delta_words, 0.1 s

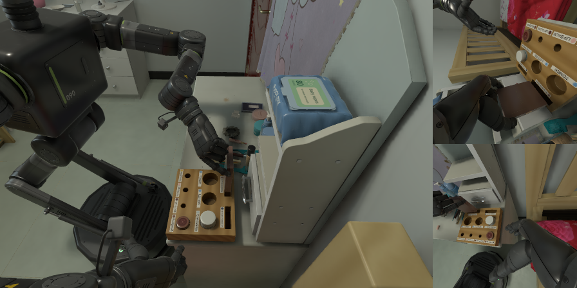R -127 475 188, -27 62 74, 87 49 -10, 96, tips 15 -12 123, 21 106 124, 4 106 125, -13 107 122, -28 104 102. L 28 481 427, 75 66 3, 1 -5 100, 50, tips 16 -7 124, 15 -99 125, 6 -45 63, -10 -43 56, -22 -42 51. Base. Camera 639, 0 71 71, 100 0 0

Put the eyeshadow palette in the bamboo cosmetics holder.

R right 0 L left 1 down 6 near 5 tipaway 0 close 15t500485499i500515502m500500500r500500500l500500500 B500500500
